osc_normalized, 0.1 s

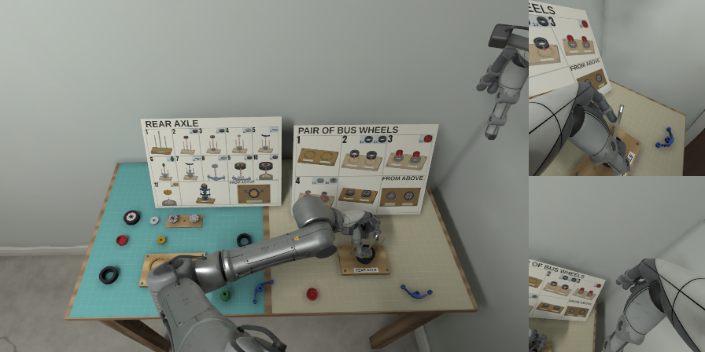R 605 47 553, 0 0 -100, 100 0 0, 104, tips 9 -10 133, 25 112 135, 7 113 135, -11 113 131. L 529 106 105, -20 -64 -74, -96 28 2, 21, tips 15 -25 122, 17 -76 123, 7 -47 80, -11 -43 72. Base. Camera 80 224 908, 55 25 -80, 40 -92 -1

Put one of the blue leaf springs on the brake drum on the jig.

[0.000, 0.000, 0.000, 0.000, 0.000, 0.000, -1.00, 0.000, 0.000, 0.000, 0.000, 0.000, 0.000, 0.000, 0.000, 0.000, 0.000, 0.000, 0.000, 0.006, 0.019, 0.032, 0.000, 0.000, 0.000, 0.59, 0.000, 0.000, 0.000, 0.000, 0.000, 0.000, 0.000, 0.000, 0.000, 0.000, 0.000, 0.000, 0.000, 0.000, 0.000]
